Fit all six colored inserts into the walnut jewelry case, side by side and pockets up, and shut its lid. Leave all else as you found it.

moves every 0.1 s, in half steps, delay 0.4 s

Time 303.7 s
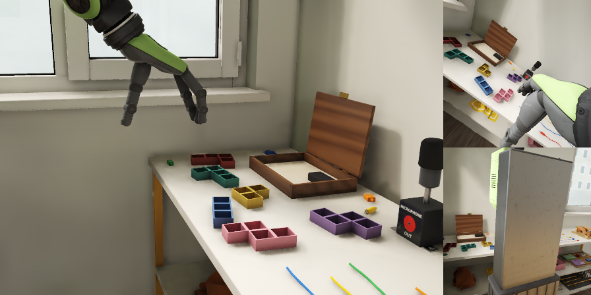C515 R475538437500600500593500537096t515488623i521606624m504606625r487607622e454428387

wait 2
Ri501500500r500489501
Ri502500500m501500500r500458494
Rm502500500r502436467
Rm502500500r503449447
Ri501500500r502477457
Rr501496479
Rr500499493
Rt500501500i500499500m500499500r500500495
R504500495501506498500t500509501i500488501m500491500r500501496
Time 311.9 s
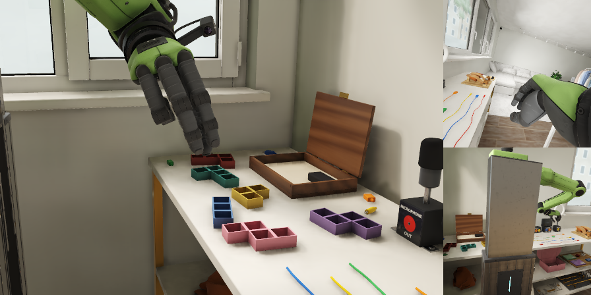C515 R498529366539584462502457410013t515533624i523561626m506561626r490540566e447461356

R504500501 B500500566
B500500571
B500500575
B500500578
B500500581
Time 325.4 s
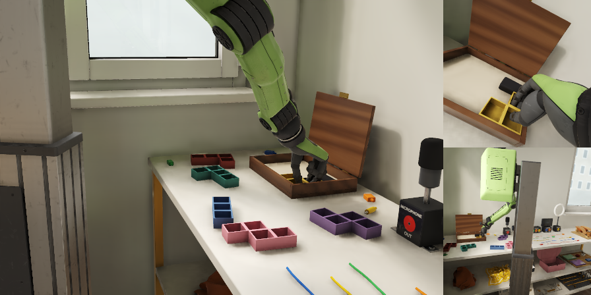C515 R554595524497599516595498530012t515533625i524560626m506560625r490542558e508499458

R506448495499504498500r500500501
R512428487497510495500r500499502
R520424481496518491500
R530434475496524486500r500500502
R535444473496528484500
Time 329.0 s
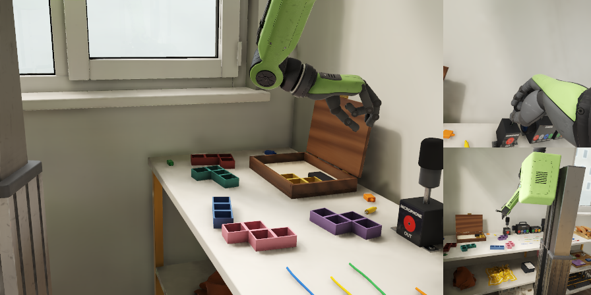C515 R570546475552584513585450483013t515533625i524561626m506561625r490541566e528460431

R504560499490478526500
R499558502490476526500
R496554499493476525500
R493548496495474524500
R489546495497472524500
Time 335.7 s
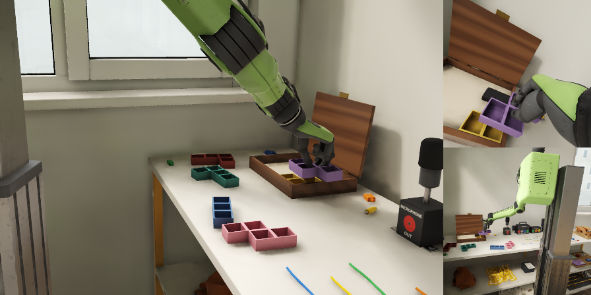C515 R556582524507598516598489519002t515539625i524555626m506556625r490542556e502508447

R483524539500496506500
R494524515501498504500
R499514502
R501506498
hold
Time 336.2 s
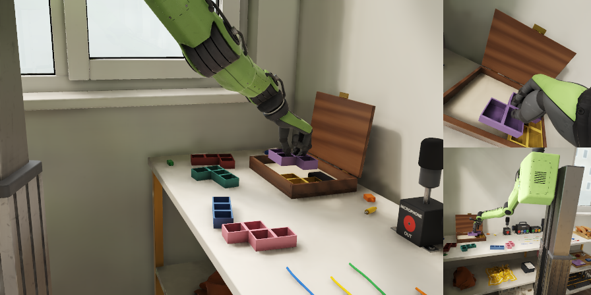C515 R547584544499599515597497525002t515539625i524555626m506556625r490542556e494510467

hold
hold
R500500500502500501500
R499502502
R499504502502500501500
R499506502
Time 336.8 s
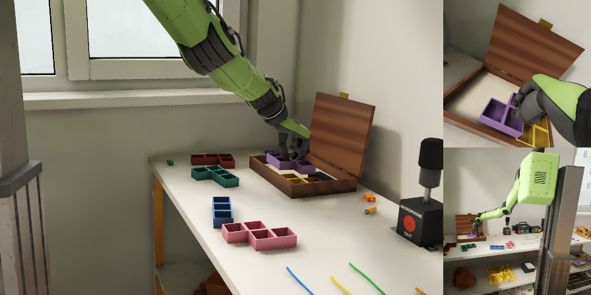C515 R547586544498599515597498526002t515539625i524555626m506556625r490542556e493510469

R500508500502500501500
R500508500
R501508498
R500508500500500500500
R500510500499500502500
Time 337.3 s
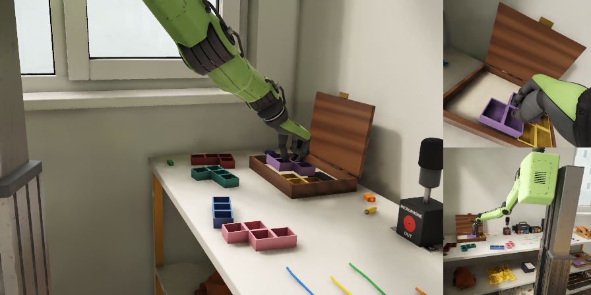C515 R547588544497598517597498526002t515539625i524555626m506556625r490542556e492510470

R500508500
R501508498
R499510498
R499510498t503515495i498491497m500493497r500501500
R499510498500498500500
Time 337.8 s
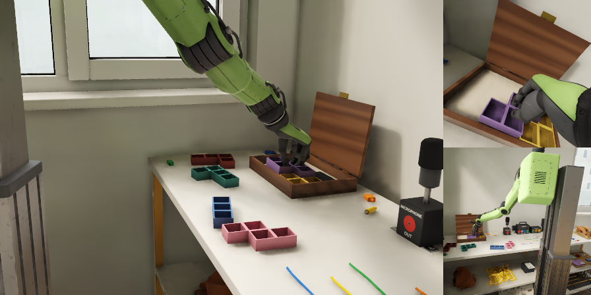C515 R547590544496598517597500526002t515539625i524555626m506556625r490542556e492509473

R501510498
R501510498
R499508498502500501500
R499506498
R500504500
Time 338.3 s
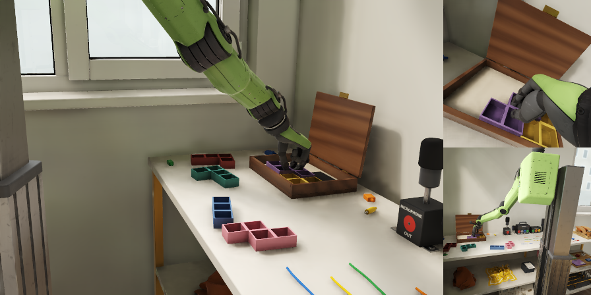C515 R547593544495598517596500527002t515538625i524554626m507555625r490543556e491509475

R500502500
hold
hold
Rt501508497i499496498m500497498
Rt500501500i500500501m500499500
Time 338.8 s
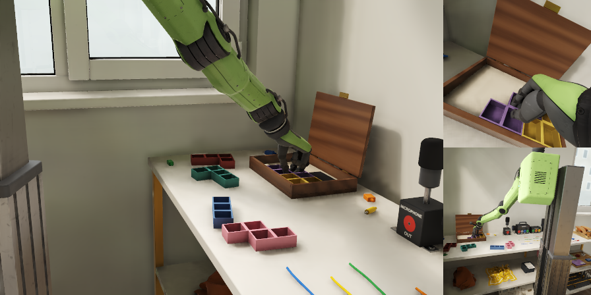C515 R547594543495598518596500527002t515538625i524554626m507555625r490543556e491508476

Rt500499500i500502500m500502500
Rt500497500i500503500m500503500
Rt500496500i499503499m500504500
Rt500495499i501512500m500505500r500499502
Rt500497499i501511499m500505500r500498506
Ri500504498r500497507
Rt500501500i499498499m499503500r500498506
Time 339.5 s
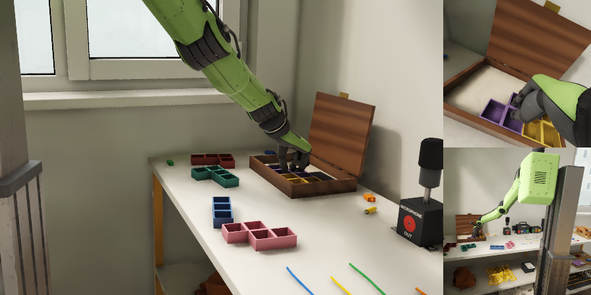C515 R547594543495598518596500527006t515535625i524555627m507558625r490543556e491508476

Rr500499504
R500494500i500498500r500500503
R500484500499500498500m500501501
R504468495499502496500m500500501
R505448491500506494500m500498500
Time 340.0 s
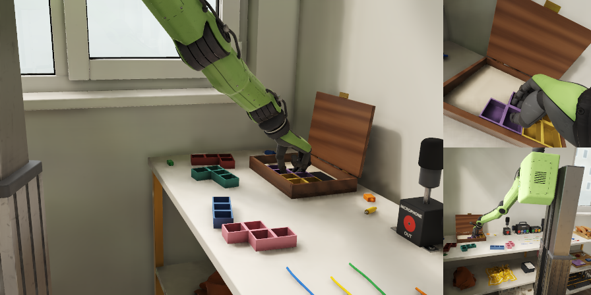C515 R547595543495598518596500527016t515532624i524562625m506563625r490540563e490508476

R510438472500512494500m500497500
R519438443500524492500
R525442420500532492500
R525448414503534490500
R523452415503534490500
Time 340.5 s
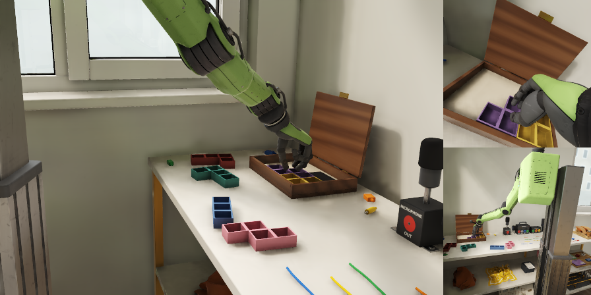C515 R548586542499598518597497524014t515533624i524561625m506563626r490540566e495510464

R518454416505534489500
R512452416506534487500
R505450418506534485500
R500446421509532482500
R494442421510530480500
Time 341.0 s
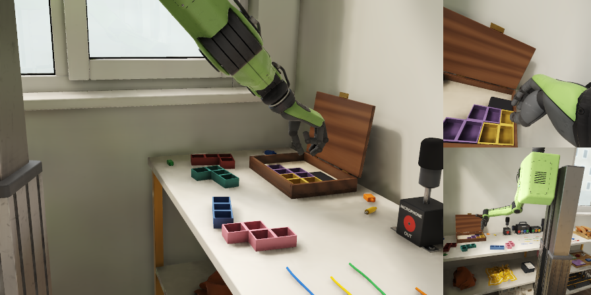C515 R555571520512598518599488495013t515533624i524561625m506561626r490540566e506504442

R483438422512528479500
R471436427512524479500
R465440436512518479500
R463448448511514482500
R473466465507508490500
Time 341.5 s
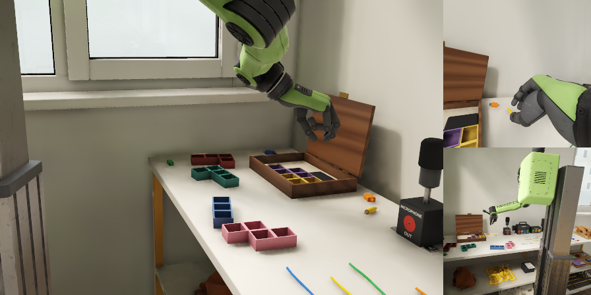C515 R556556499533592520590475465013t515533624i524561625m506561626r490540566e516490428

R487486486
R499498498500502500500
hold
hold
B497500504
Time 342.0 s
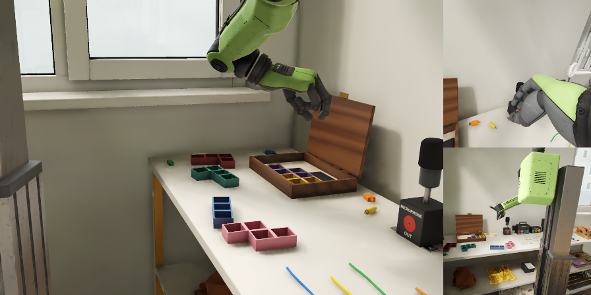C515 R548543485549584523581466452013t515533624i524561625m506561626r490540566e521478424

B490500515
B480499531
R499498498 B469499547
R498496499 B461498558
B456497567
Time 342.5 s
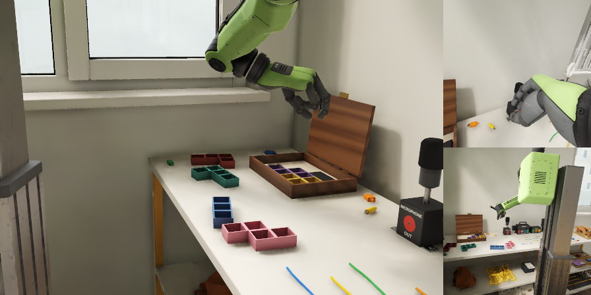C515 R548543485549584523581466452013t515533624i524561625m506561626r490540566e521479424

B454497571
B454497568
B457497564
B463498556
B471499543
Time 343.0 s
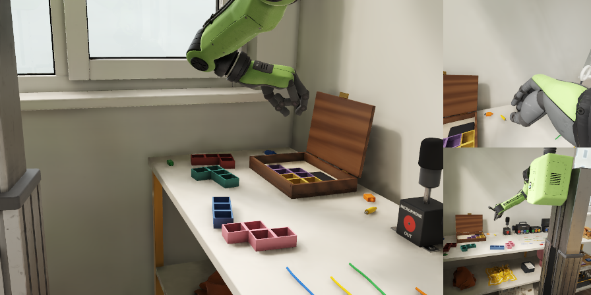C515 R534543495543584533589466469013t515533624i524561625m506561626r490540566e520479430

B481499528
R499502502 B491499514
R501502502
hold
R500500500
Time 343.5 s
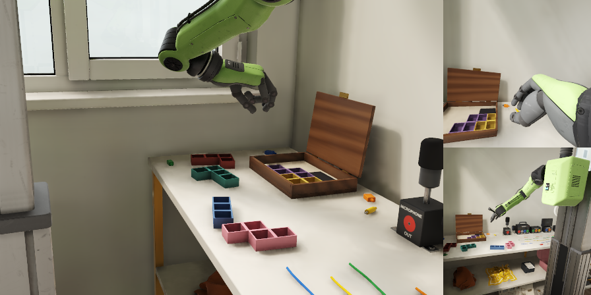C515 R519543500536584541593466487013t515533624i524561625m506561626r490540566e518479434

R499498498500500500500
hold
R500500500
hold
hold
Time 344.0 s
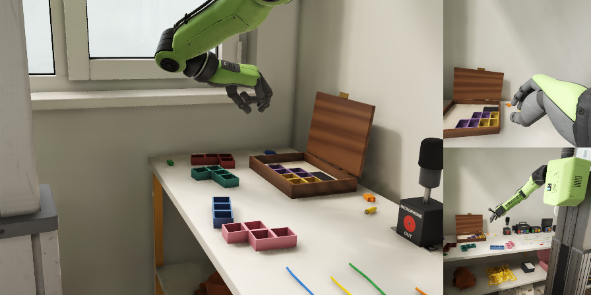C515 R518543501535584541593466489013t515533624i524561625m506561626r490540566e519479434

hold
B500500500
R500506500e500508500
R500522500e500522500
R500538500e500538500
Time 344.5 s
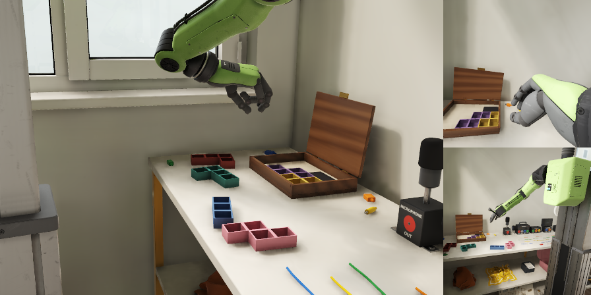C515 R518543501535584541593466489013t515533624i524561625m506561626r490540566e519479434

R498550499e499548498
R498558499e497552495
R498554501e499550498
R498548501e498546499
R498546501e500544500
R498546499e500544500
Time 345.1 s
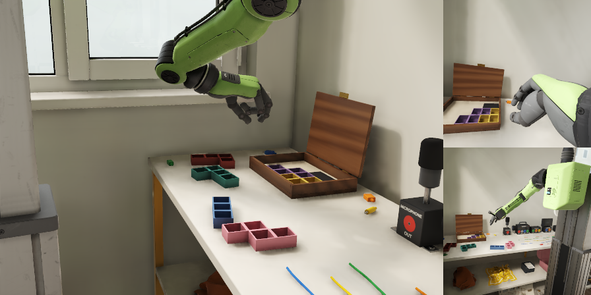C515 R518552501535584541594467489013t515533624i524561625m506561626r490540566e518489433

R498538499e501540502
R498524499e501530504
hold
hold
hold
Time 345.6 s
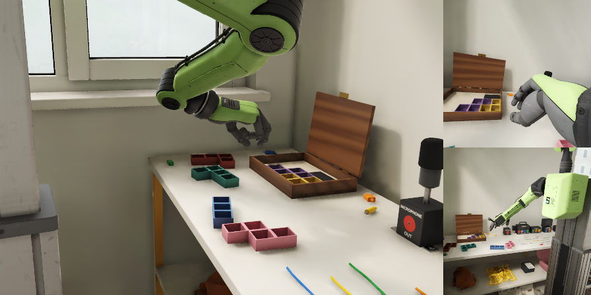C515 R518565501535584541594467489013t515533624i524561625m506561626r490540566e518501433

hold
hold
R491514489491500502500
R478528475482500505500
R464536465475500507500
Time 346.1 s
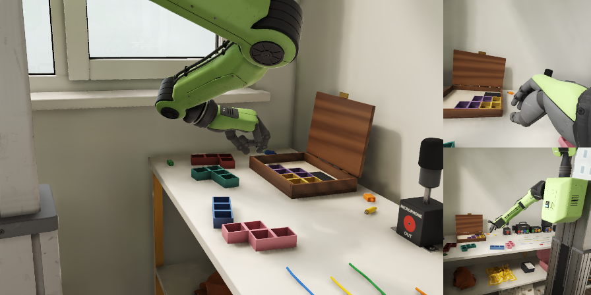C515 R518567501535584541593466489013t515533624i524561625m506561626r490540566e518503434

R453538459470500510500
R445540459468498511500
R443540461467496513500
R444546465468494516500
R450552473474494517500
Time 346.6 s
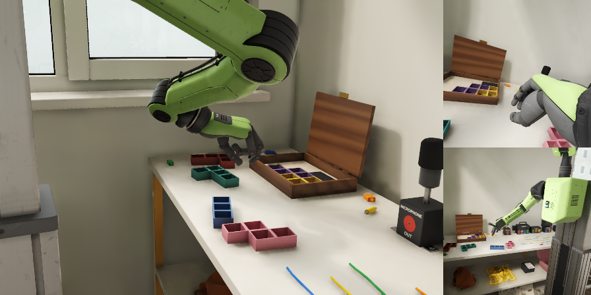C515 R511574493531592526595470494013t515533624i524561625m506561626r490540566e514512429

R467550484483496514500
R483542493491498510500
R494526498496500505500
R498512499
hold
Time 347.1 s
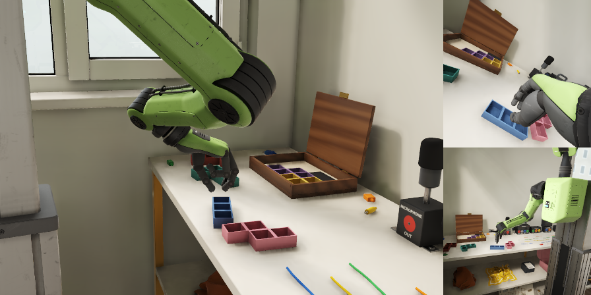C515 R497587484518598503598482505013t515533624i524561625m506561626r490540566e505526422

hold
hold
R500516500499500502500
R500532500498500506500
R500532500498500506500
R500524500
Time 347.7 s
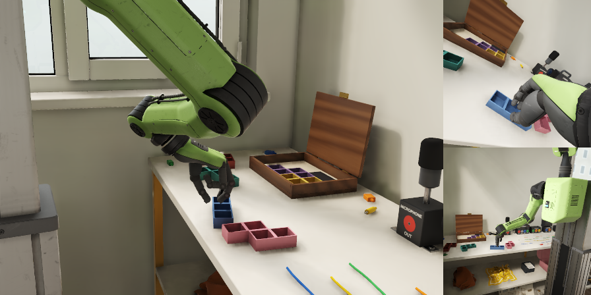C515 R497590484515599501599485505013t515533624i524561625m506561626r490540566e503528422

R500512500
hold
R500500500500500500500
Rt500504500i500495500m500494500
hold
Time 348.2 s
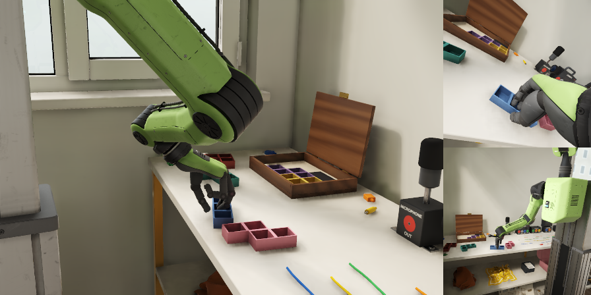C515 R497597484511599500599489505013t515533624i524561625m506561626r490540566e501530421

Rt500505500i500495500m500494500
Rt500504500i500495500m500494500
Rt500504500i500495500m500495500
Rt500505500i500495500m500498499
Rt501505498i499498499m500498498
Rt501510496i498496498m500495497r500500497
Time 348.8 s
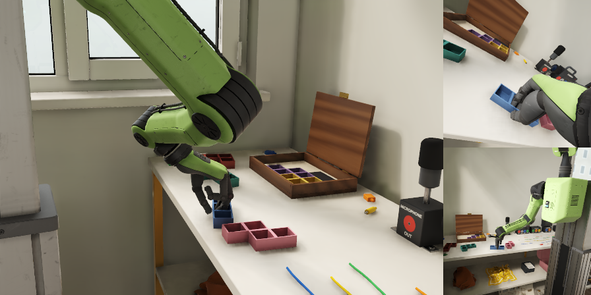C515 R497597484511599500599489505003t515537624i524556626m506555626r490540566e501530421

Rt502514494i498494497m499493496
Rr500500497
Rt501514495i499493497m499492496r500500497
hold
Rm500493497r500500497
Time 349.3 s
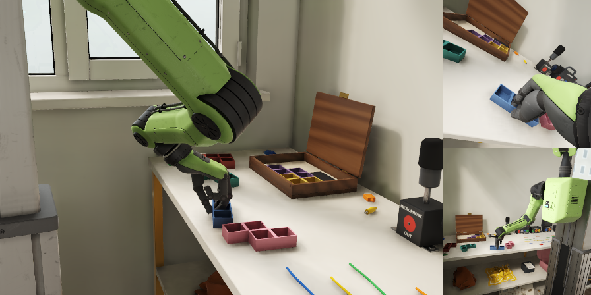C515 R497597484511599500599489505000t515539624i523553626m506553625r490540564e501530421

hold
Rr500501497
R498488499501500498500
R498468499502500494500
R497452512502496492500r500501498
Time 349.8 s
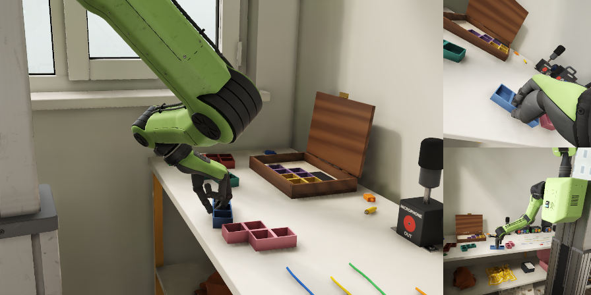C515 R497597484511599500599489505000t515540624i524553625m506553625r490540560e501530421

R494442536502490492500
R494452563501484496500
R497478589500480500500
R500498600497478503500
R501502604496476505500
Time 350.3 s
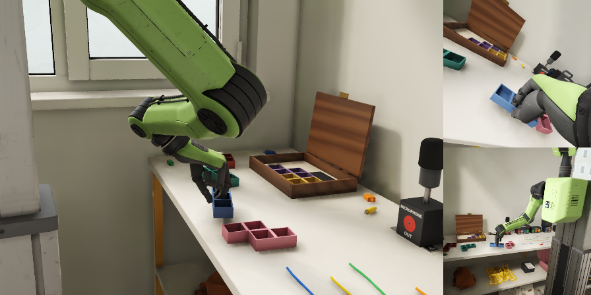C515 R496588487515599502598484508000t515540624i524553625m506553625r490542556e503528424

R501502604498474506500
R501500604501474504500
R502496602501472504500
R504492603501472502500
R503486590502474501500
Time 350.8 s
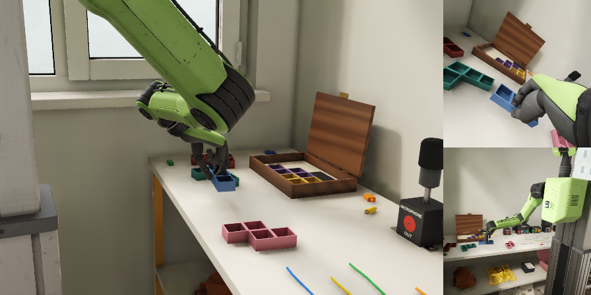C515 R496586513512599503595487529000t515540624i524553625m506553626r490542556e498530438

R504482574502478501500
R503486549502486499500
R502492521
R501498504500498500500
hold
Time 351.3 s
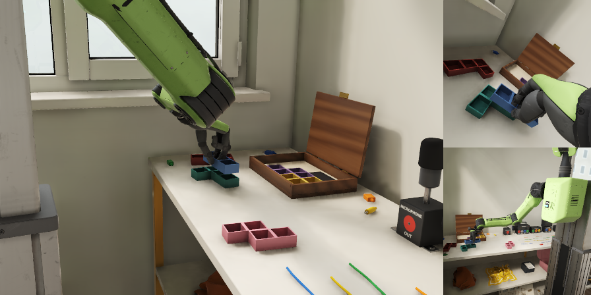C515 R496583539509599505586489550000t515540624i524553625m506553626r490542556e491530451

hold
B503500498
B511500490
B523500479
R499502502 B535499469
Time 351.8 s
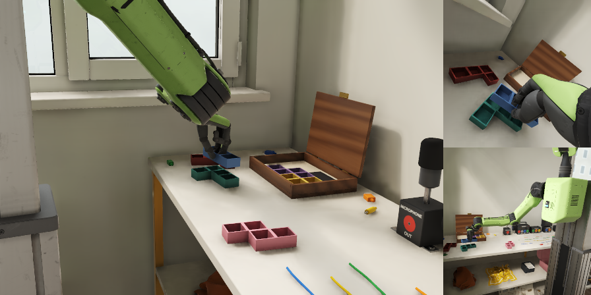C515 R497582541509599506584489552000t515540624i524553625m506553626r490542556e490530453

B546498460
R499502502 B554498453
B560497448
R502500501500502500500 B564497444
B566497443
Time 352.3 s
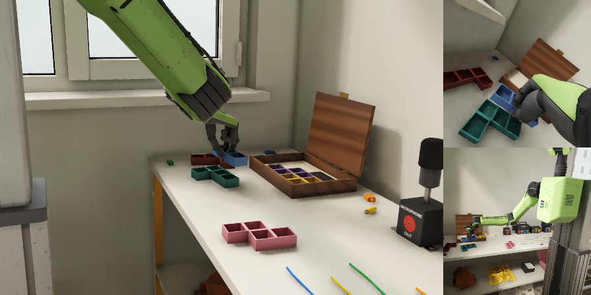C515 R505582546510599505589489545000t515540624i524553625m506553626r490542556e491530459

R502500501500500500500 B564497445
R500500500 B560497446
B554497451
B546498459
B537499469
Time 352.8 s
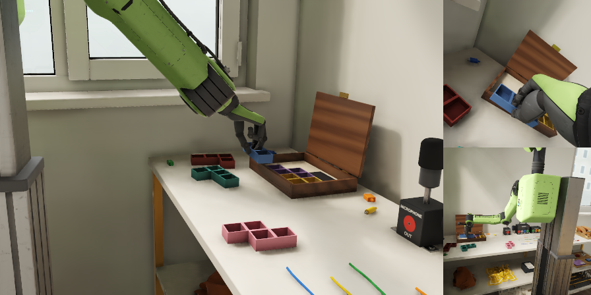C515 R526582556511599503596489525000t515540624i524553625m506553626r490542556e493530473

R498498499 B525499479
B513499489
R497496497
hold
hold
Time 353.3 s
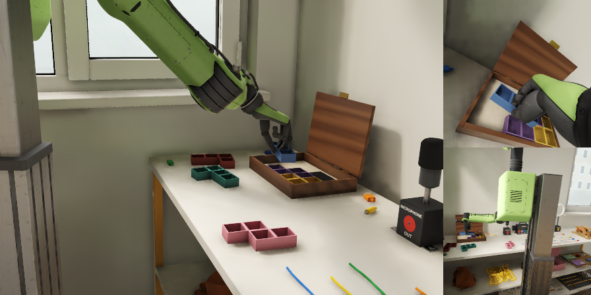C515 R541582560511599501599489511000t515540624i524553625m506553626r490542556e497530482

hold
R503500503 B500500500
R519500514499494498500
R538500526499486498500
R558496538497480495500
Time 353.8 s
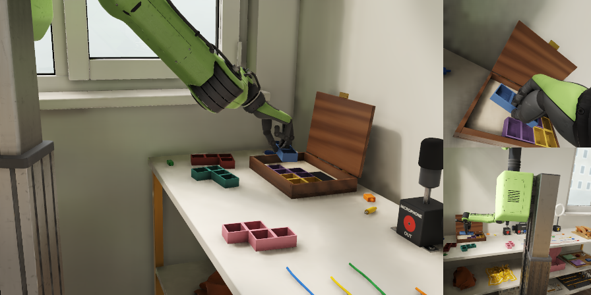C515 R541582559511599501599489511000t515540624i524553625m506553626r490542556e497530483

R571494543496476493500
R567502536496476493500
R551512525497480495500
R530520513501488498500
R512522503
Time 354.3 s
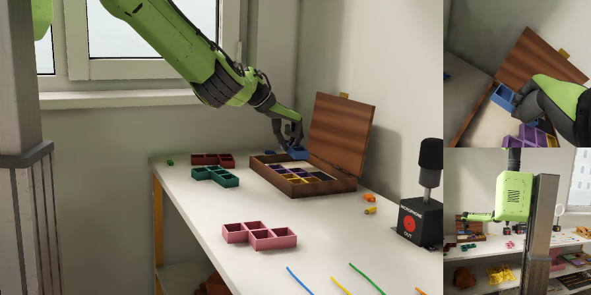C515 R553582567514599500596486524000t515540624i524553625m506553626r490542556e498527490

R502516499502498501500
hold
R501500498
hold
hold
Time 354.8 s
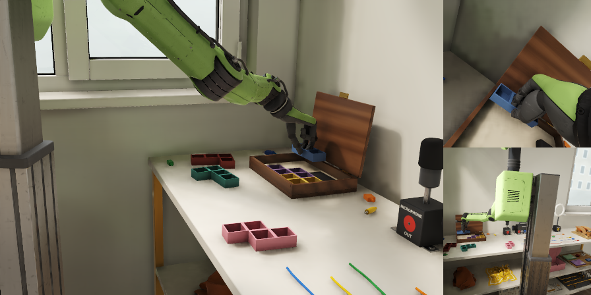C515 R560587571515599501593485534000t515540624i524553625m506553626r490542556e497526496

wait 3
R499502498502498499500
R501508498
R500510500
R500510500499500502500
R500510500
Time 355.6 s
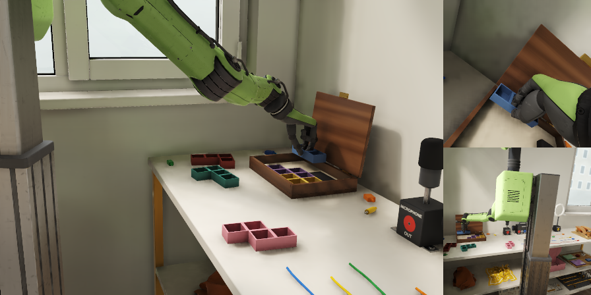C515 R560587570515599502593485534000t515540624i524553625m506553626r490542556e497526495

R500510500499500502500
R500510500
R499510502501500502500
R499510502
R501510502
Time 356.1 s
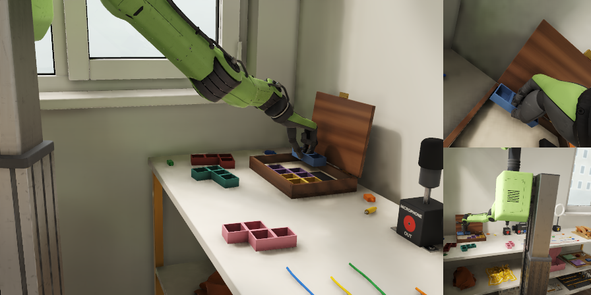C515 R560590570515599503593485535000t515540624i524553625m506553626r490542556e496526497

R501510502501500502500
R501510502
R502508501
R500506500
hold
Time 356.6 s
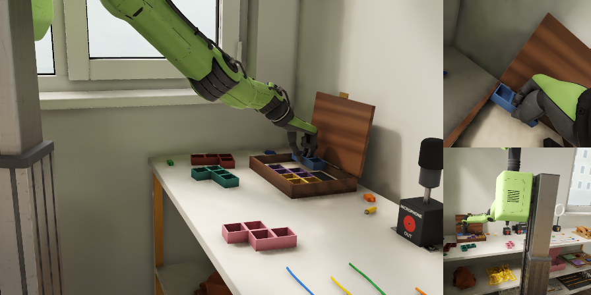C515 R561593571513599503593487535000t515540624i524553625m506553626r490542556e495526499

R500500500
hold
hold
Rt501507498i499497499m500496499
Rt499500500i500499500m500499500
